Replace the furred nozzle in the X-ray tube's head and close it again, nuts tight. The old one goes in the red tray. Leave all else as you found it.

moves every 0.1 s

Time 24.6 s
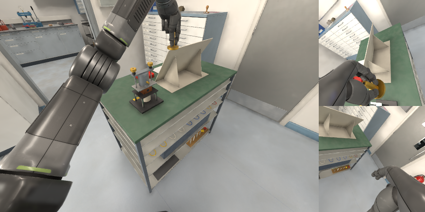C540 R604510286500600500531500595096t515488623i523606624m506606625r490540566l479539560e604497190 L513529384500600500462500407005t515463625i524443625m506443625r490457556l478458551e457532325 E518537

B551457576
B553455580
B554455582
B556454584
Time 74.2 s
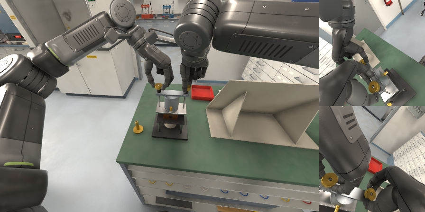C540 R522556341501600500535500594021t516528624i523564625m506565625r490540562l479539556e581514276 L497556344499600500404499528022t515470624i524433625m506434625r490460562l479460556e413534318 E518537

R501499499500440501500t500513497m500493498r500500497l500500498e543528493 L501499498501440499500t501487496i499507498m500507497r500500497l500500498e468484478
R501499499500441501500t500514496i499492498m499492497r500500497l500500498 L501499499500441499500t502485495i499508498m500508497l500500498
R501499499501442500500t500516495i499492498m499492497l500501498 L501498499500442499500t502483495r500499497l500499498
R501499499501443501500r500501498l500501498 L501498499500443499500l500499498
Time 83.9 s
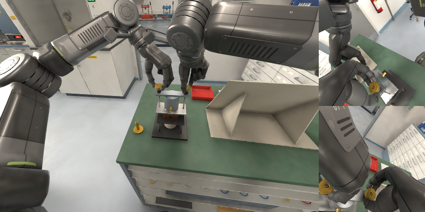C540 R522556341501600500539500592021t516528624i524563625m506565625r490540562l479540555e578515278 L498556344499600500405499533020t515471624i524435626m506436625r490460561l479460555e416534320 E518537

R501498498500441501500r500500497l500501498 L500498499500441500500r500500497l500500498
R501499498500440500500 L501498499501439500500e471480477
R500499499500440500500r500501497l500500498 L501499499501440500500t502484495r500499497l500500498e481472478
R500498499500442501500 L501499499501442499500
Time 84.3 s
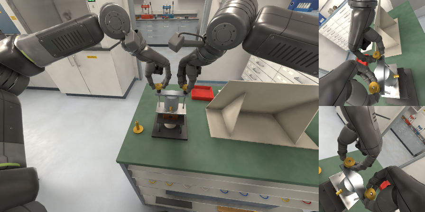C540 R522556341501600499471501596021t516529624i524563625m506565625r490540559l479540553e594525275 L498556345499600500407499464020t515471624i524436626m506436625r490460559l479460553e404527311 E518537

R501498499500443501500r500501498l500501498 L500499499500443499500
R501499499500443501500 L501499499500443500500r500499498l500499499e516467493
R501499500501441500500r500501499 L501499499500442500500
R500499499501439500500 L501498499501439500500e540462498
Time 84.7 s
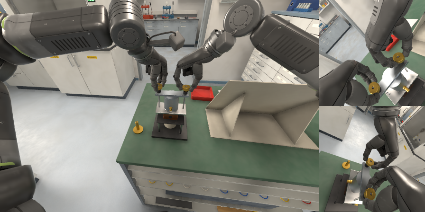C540 R522556341501600500409501540021t516528624i524563625m506565625r490541557l478541552e593537280 L497556345499600500466499406020t515472624i524436625m506436625r490458556l478459552e409515308 E518537

R500499499500437500500 L501499499501437500500r500498499l500499499e550464499
R500499499500438500500r500501499l500501499 L500499499500438500500e556464496
R500498499500455501500 L500498499500456500500
R499498499500478500500 L500498499500478500500
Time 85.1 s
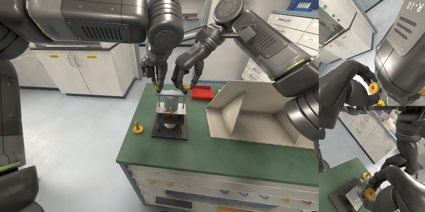C540 R522556341499600500404499473021t517528624i525563625m506564625r490542556l478542551e576538288 L497556345500600500533500406021t514472624i524437625m506437625r490457556l478458551e427502307 E518537

hold
hold
R499499499500502499500t499515496i498493498m500494497 L500499499500502500500t502485496i499507498m500506498
R499499499500505499500t500506499i499497499m500497499 L500499499500505500500t501494498i500503499m500503499
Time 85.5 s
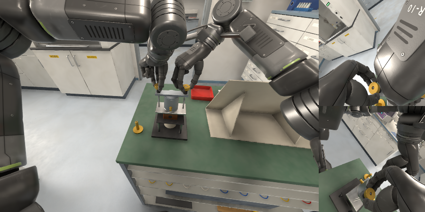C540 R522556341499600500404499472021t517528624i524563625m507564625r490542556l478542551e574538288 L497556345499600500534501406021t514472624i524437625m506436625r490457556l478458551e428502307 E518537

R500499499500510499500t500499500i500501500m500501500 L500499499500510500500t500501500i500499500m500499500
R500499499500518499500t500499500m500501500 L500499499500517500500t500501500m500499500
R500499499500533499500t500499500i500502500m500502500 L500499499499533500500t500501500i500498500m500498500e470514500
R500499499500548499500t500499500i500502500m500503500 L501499498499548500500t499501500i500498500m500497500
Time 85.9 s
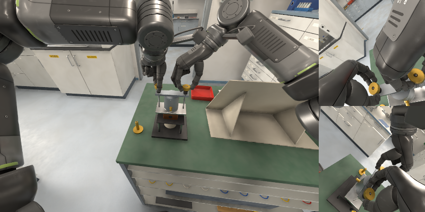C540 R522556341501600500400501503026t516525625i524566625m507566625r490542556l478542551e581539286 L497556344499600500504500400026t515475624i524435625m506435625r490457556l478458551e422504307 E518537

R500498498501556500500t500497500i500505500m500505500 L500499498500556500500t499504500i500495500m500495500
R500498498501558500500t500497499i500505500r500498503l500499501 L499499498500558499500t500504500i500495500r500501502l500501501e458535501
R500499498500557501500t499498500r500498506l500498503 L499499499500557499500t501501500m500497500r500502506l501502505
R500499498500556501500t499500500i499501500r500499505l500499505e511471484 L500498500500557499500r500502504l501502504
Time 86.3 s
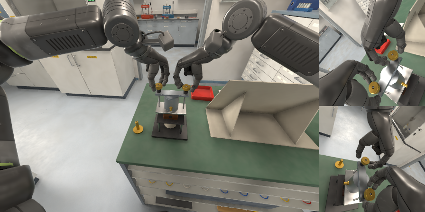C540 R522556341501600500430501571033t516523624i524571625m507571625r490540560l478541553e595535278 L497556344499600500434499425033t515478624i524430625m506430625r490459559l478460554e407517308 E518537

R500499498500556501500r500500503l501499503 L501499500500556499500r500502506l501502504e490538513
R501499499500557500500r500500502l501498504 L501499500500557499500r500501505l500501505
R500498499500557500500r500500502l501499504 L500499499500557500500
R500498499501558500500r500500502 L500499499500558500500
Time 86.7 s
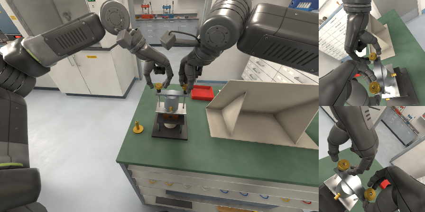C540 R522556341501600499488501599032t515523625i524570625m507571625r490540563l479539557e592522275 L497556345499600500402499481033t515477624i524429625m506430625r490460565l478461559e406529313 E518537

R500498499501558500500r500500502l500500502 L501499499500558500500r500500501e531515521
R501499499501558500500r500500502 L501499498500558499500
R501499498500542500500r500500502e463486507 L501499498500542499500
R500499497500521500500
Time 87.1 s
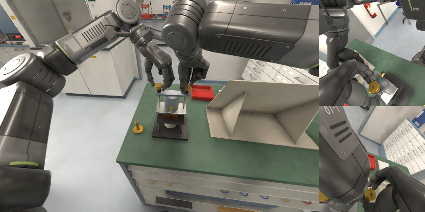C540 R522556341500600500558499581032t515523625i523570625m507571625r490540566l478539559e576515278 L497556344500600499415500552033t515477624i524429625m506430625r490460566l478461559e418534320 E518537

L501499498501505500500
hold
hold
hold
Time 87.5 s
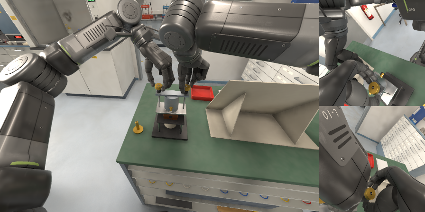C540 R522556341500600500559499580032t515523625i523570625m507571625r490540566l479539559e575514279 L498556344500600500416500554033t515477624i524429625m506430625r490460566l478461559e419534321 E518537

hold
R501499499 L501498499
hold
hold
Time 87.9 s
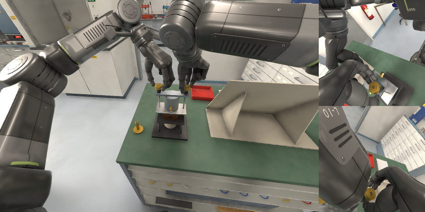C540 R522556341500600500559500581032t515523625i523570625m507571625r490540566l479539559e575514279 L498556344500600500416500554033t515477624i524429625m506430625r490460566l478461559e419534321 E518537

hold
Rt500502500i500498500m500498500 L501499499t500498500i500502500m500502500
Rt500506500i500495500m500495500 Lt500495500i500505500m500505500
Li500505500m500505500
Rt500505500i500495500m500495500 Lt500496500i500506500m500505500
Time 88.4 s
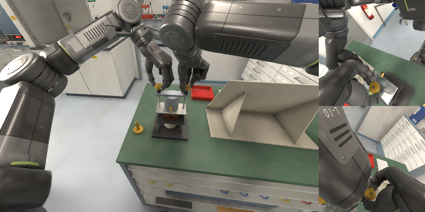C540 R522556341500600500559500581024t515527625i524566626m507566626r490540566l479539559e575514279 L498556345500600500416500554024t515473625i524434626m506434626r490460566l478461559e420534321 E518537

Rt499500500i500495500m500498500 Lt500496500i500501500m500505500
Rt500504499i500499499 Lt500495499i499503499m500502499
Rt500511497i499496498m499496498r500500498l500500499 Lt501489497i499506498m500505498r500500498l501499498
Rt501518495i499494498m499493497r500500497l501500497 Lt501485496i499508498m500506497r500500497
R501499499500499500500t501518495i499492498m499492497 L501499498500499501500l501499497
R501499499500481500500m500492497r500500497l501501497 L501499498500481501500t502486496i498509498m499508497r500500497e485496493
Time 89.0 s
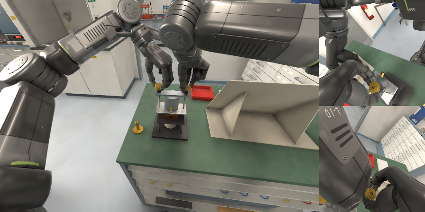C540 R522556341500600500559500581021t516529624i524564625m506566625r490540563l479539557e575514279 L498556345500600500415500553021t515471624i524434626m507435625r490460563l479460557e420534321 E518537

R501499499500459500500t501517495r500500497 L501499498500459501500r500500497l500500498
R502498498500444501500m500492497l500500498 L500499499501444500500l500500498e461488478
R502499499500440501500r500500497l500500498 L501499499501440499500t503484495i499509497m500508497r500500497l500500498
R502498499500440501500e536531495 L501499499501440499500t503483495l500499498e475476476
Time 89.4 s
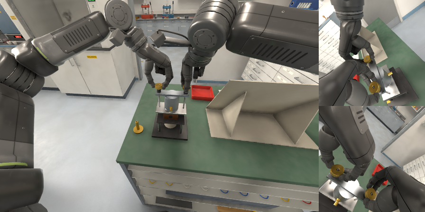C540 R522556341500600499501501600020t516529624i524564625m506565625r491540560l479540554e589521276 L498556345499600500400499493021t514471624i524435626m506436625r491460560l479460554e408530314 E518537

R502498500501441500500r499501497l500501498 L501498498500442499500i499509497r500499497l500499498
R501498500501442501500 L501498498500443499500l500499498
R501498500501443501500 L501499499500443500500l500499498e511468490
R501498500500441501500t499517494r500501498l500501499 L502499499500441500500r499499499
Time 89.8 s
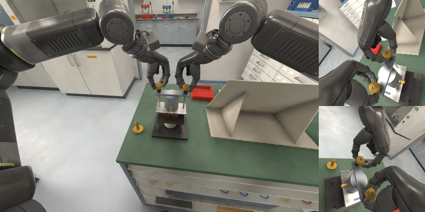C540 R522556341501600499432501573020t517529625i524563625m506565625r490541558l478541552e596533277 L497556345500600500432499426020t514472624i524436625m506437625r491459557l478459552e405519308 E518537

R501498500500439501500 L502499499501439500500
R501499501500437501500 L502499499501437500500e546462499
R500498501500436501500t498517495r500502499l500501499 L502499499500437501500t505482495i498508498r500499499e556461497
R500498500500444501500 L502498499500445501500
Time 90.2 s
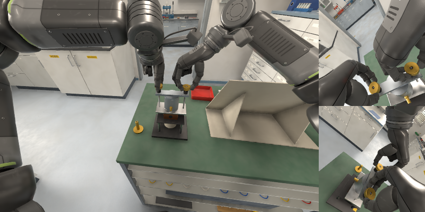C540 R523556341501600500401501511021t517529624i524564625m506565625r490542556l478542551e583539286 L497556345500600500496500400020t513472624i524436625m506437625r490458557l478458551e421505307 E518537

R499498499500466501500 L501498500501467501500e535482497
hold
L501498500500497500500
hold
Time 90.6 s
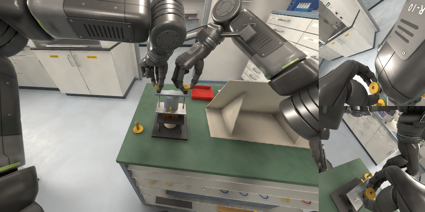C540 R522556341500600500404500471021t517529624i524564625m506564625r490543556l478542551e574538289 L497556345500600501535501406021t513472624i524436625m506437625r490458556l478458551e428501306 E518537

Rt497515496i499494498m500494498 Lt505484496i499507498m500505498r500499500
R499498499500501500500t499506498i499497499m500498499 L502499499500501501500t502493498i500503499m500502499
R499499499500503500500t500499500i500501500m500501500 L502499500500504501500t500501500i500499500m500499500r500501500
R499499499500509501500 L501499500500509500500t500501500m500499500r500501500
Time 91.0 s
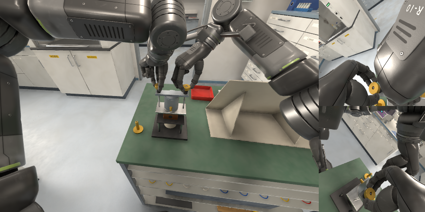C540 R522556341501600500404501472022t517528624i524564625m506565625r490543556l478542551e574538288 L497556345500600501535501406022t513473624i524436625m506436625r490457556l478458551e429501306 E518537

R500499499500515501500t500499500i500502500m500502500 L501499499499515500500t500501500i500498500m500498500
R500498499500529500500t500499500i500502500m500503500e532502488 L501499498499529500500t501501500i500497500m500498500
R500498499500545499500t500497500i500504500m500504500 L500499498500545500500t501503500i500495500m500495500e460521500
R500498498501555500500i500503500 L499499498500555500500t502503500r500502503l500502504
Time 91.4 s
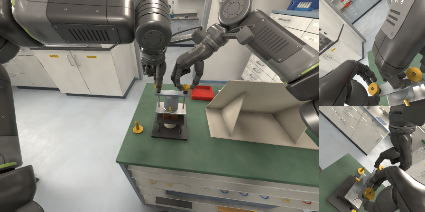C540 R522556341501600500400501499027t517525624i524567625m506567625r490543556l478542551e585538284 L498556344500600500508500400027t513476625i524433625m506434625r490458556l478458551e419505306 E518537

R500499497501558501500r500498502l500498502 L499498498500559500500t501501500r500501506l500501503
R500499498501558501500t499499500i500501500r500499504l500499502 L500499499500558500500t501500500r500501505l501502506e466536504
R500499499500557501500m500501500r500498507l501498505 L500499500500557499500m501499500
R500498499500556501500l501499503 L500499500500556499500r500500502l501501504e487538512
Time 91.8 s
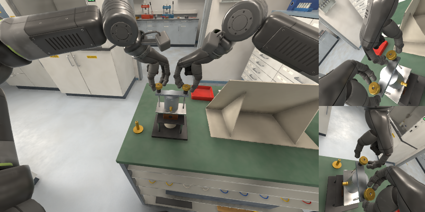C540 R522556341501600500434501575032t516523624i524570625m506570625r490542560l478541553e596532277 L498556344499600500429499429032t514477625i524430625m506430625r490460562l479461557e405518308 E518537

R500498499500556501500t499500500r500500504l501498504 L500499500500556499500r500500502l500500502
R500499499500556500500r500500502l501498503e477465498 L500499499500556500500r500500502
R500499498500557500500r500500502 L501499499500557500500r500500502l500500501
R501498498500559500500l500500502 L501499498500559500500r500500502
